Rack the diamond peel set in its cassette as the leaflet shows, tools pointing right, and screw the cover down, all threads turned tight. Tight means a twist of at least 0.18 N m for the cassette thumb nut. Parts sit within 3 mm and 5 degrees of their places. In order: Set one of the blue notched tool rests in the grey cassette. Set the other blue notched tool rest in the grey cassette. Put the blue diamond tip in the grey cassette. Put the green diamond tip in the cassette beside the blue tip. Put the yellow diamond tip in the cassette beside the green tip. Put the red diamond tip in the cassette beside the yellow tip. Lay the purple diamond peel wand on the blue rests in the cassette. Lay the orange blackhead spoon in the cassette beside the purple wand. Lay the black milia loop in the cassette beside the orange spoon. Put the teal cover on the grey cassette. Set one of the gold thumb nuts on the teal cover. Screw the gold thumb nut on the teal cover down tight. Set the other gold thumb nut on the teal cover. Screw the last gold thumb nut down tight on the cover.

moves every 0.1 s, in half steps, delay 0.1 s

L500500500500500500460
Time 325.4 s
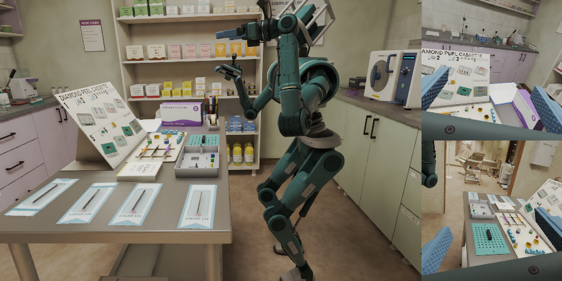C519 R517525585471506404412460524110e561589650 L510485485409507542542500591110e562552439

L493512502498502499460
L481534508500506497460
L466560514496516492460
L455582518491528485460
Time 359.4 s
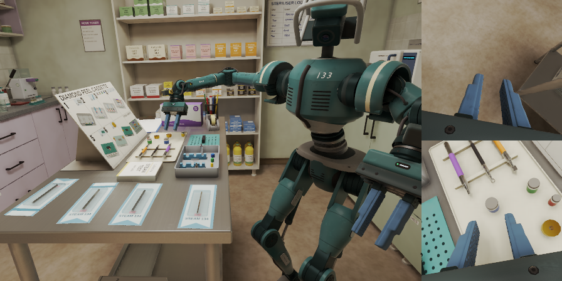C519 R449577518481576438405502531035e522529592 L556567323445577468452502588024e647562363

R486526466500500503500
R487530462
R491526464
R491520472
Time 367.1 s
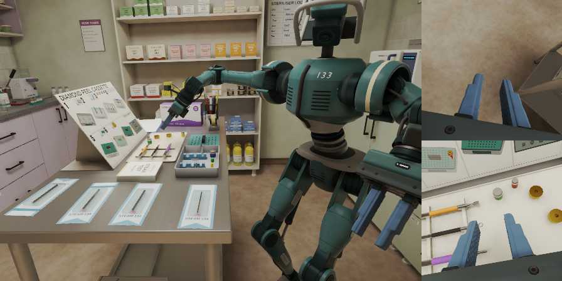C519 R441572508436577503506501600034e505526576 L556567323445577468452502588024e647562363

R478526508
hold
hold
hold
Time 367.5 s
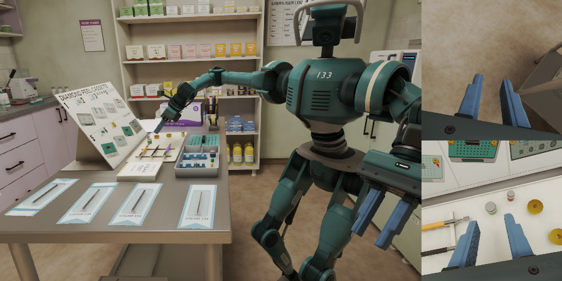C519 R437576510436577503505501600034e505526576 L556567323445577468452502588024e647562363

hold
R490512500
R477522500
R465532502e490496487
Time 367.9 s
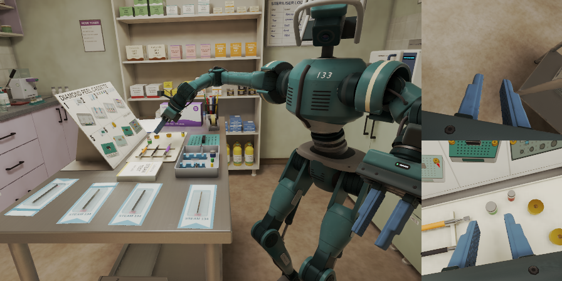C519 R435578510436577503505501600034e504527575 L556567323445577468452502588024e647562363

R462536503
R465530502
R473524501
R484512500
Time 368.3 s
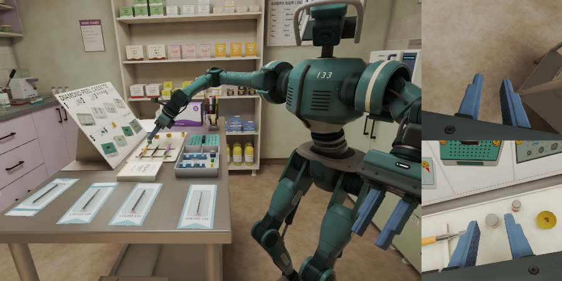C519 R428585511436577503505501600034e502527571 L556567323445577468452502588024e647562363

R494502501
hold
hold
R500500500498500499466
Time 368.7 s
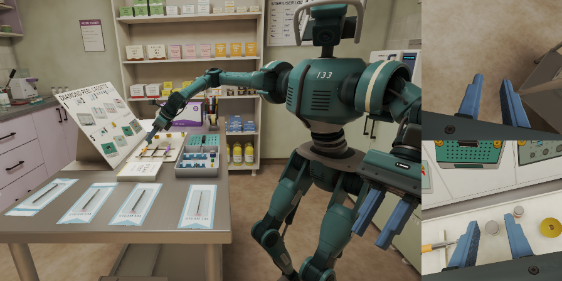C519 R426585511436577503505501600034e501527571 L556567323445577468452502588024e647562363

hold
hold
hold
hold
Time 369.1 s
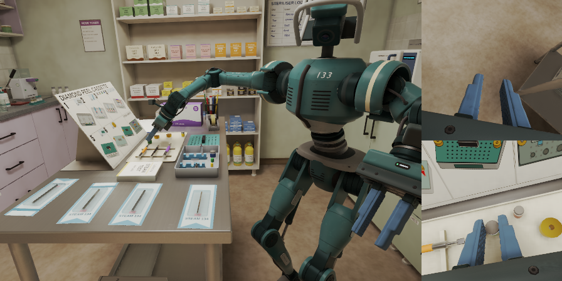C519 R426585511437577502505501600018e502527571 L556567323445577468452502588024e647562363

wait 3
R500480500
R505458497
R524440480
R545440464
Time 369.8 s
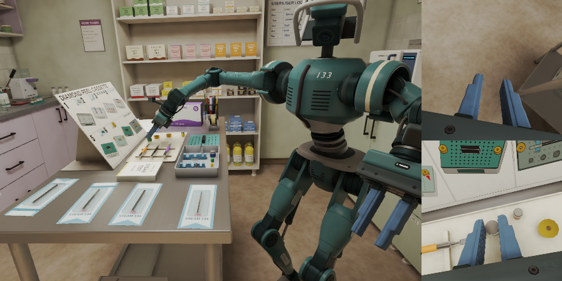C519 R427580510437577502505502600018e502526572 L556567323445577468452502588024e647562363

R563452448
R573472441
R578484435e483484471
R580494436499500502500e481484464
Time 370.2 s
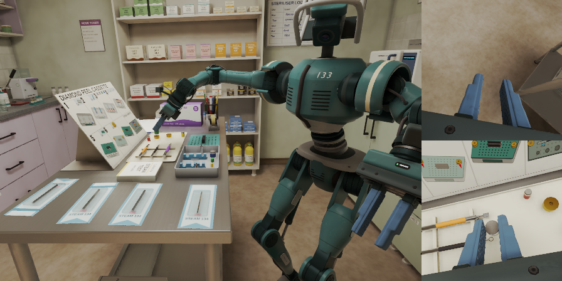C519 R442571499437577502505501600018e500523568 L556567323445577468452502588024e647562363

R580498436e478484457
R580500436e476484447
R580504436
R581506435
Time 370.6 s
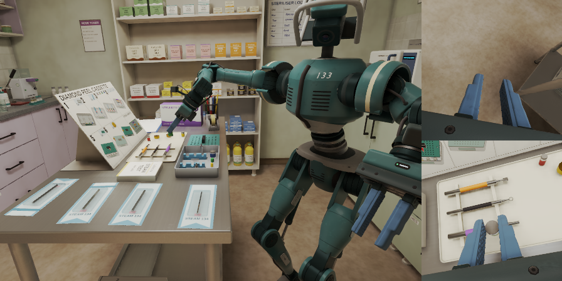C519 R459570485436577502505502600018e495519557 L556567323445577468452502588024e647562363

R580508436
R580508436
R579510438e482490411
R579514438e488492400
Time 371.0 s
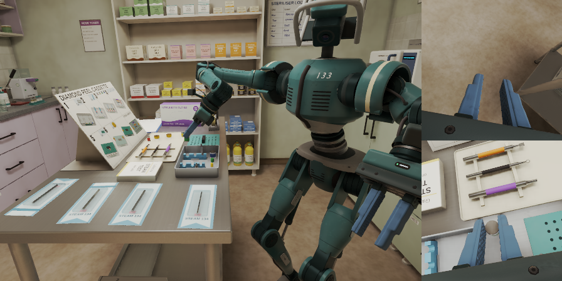C519 R476572471436577502505502600018e490518539 L556567323445577468452502587024e647562363

R577520436e492502398
R575526440500498500500e498510401
R556530456e503502423
R535532472e508494442
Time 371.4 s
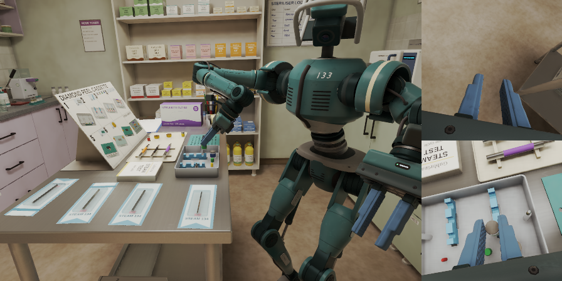C519 R493577458436577501504501600018e490519519 L556567323445577468452502587024e647562363

R516522487e505492471
hold
hold
hold
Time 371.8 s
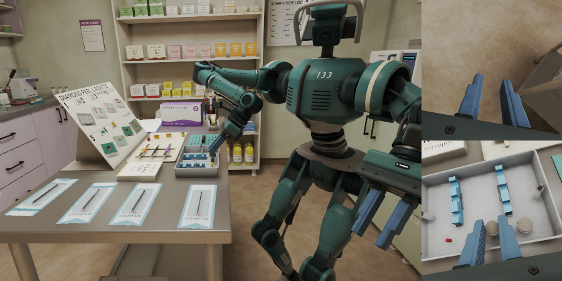C519 R496580456436577501504501600018e490518515 L556567323445577468452502588024e647562363

hold
R503502500
R503506500501502498500
R503508500
R500506500500500500500
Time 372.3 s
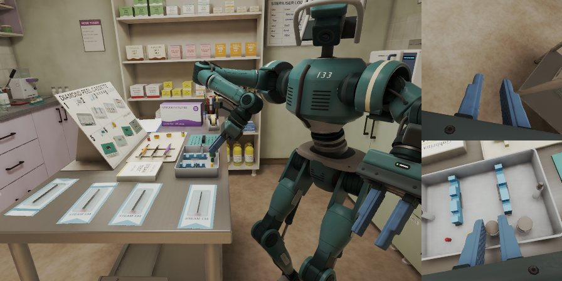C519 R496581456437578502505501600018e490518514 L556567323445577468452502588024e647562363

R500506500
R500506500
R500504500
hold
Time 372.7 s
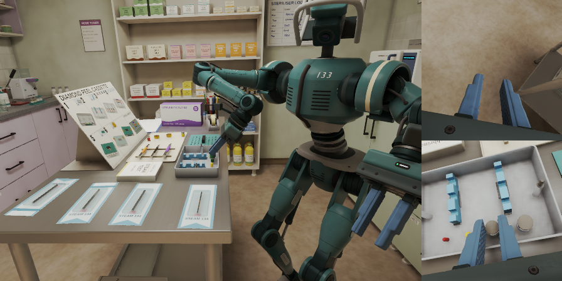C519 R496583456437578502504501600018e490519514 L556567323445577468452502588024e647562363

R500500500
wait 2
R500504500
R500510500
R500512500
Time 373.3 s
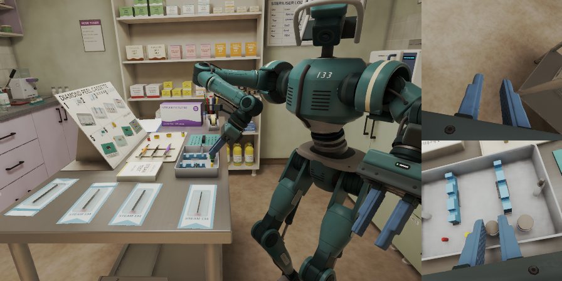C519 R496584456437578502504501600018e490520514 L556567323445577468452502588024e647562363

R500512500
R500508500
hold
hold
